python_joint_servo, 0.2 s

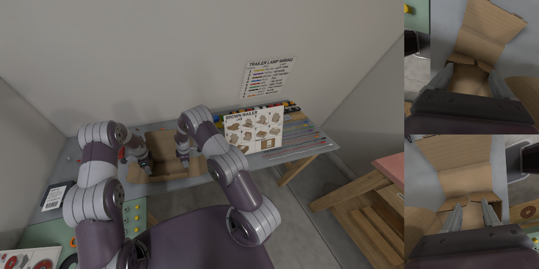R joints -17 58 4 93 2 27 -66, 470 -58 78, -3 1 -100, -99 16 3, 44. L joints -4 51 12 89 0 28 -83, 498 156 95, 1 0 -100, 100 4 1, 82. Torso joints 836. Base. Camera 13 -21 849, 63 -19 -75, -29 -96 0
right.servo_j([-0.297, 1.006, 0.063, 1.628, 0.043, 0.476, -1.157])
right.gripper.move(0.044)
left.servo_j([-0.076, 0.895, 0.201, 1.556, -0.001, 0.485, -1.456])
left.gripper.move(0.082)
torso.move(0.836)
base.move(0.000, 0.000, 0.000)

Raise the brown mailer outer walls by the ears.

right.servo_j([-0.293, 1.033, 0.064, 1.607, 0.050, 0.476, -1.166])
right.gripper.move(0.047)
left.servo_j([-0.075, 0.935, 0.194, 1.508, 0.003, 0.500, -1.652])
torso.move(0.835)
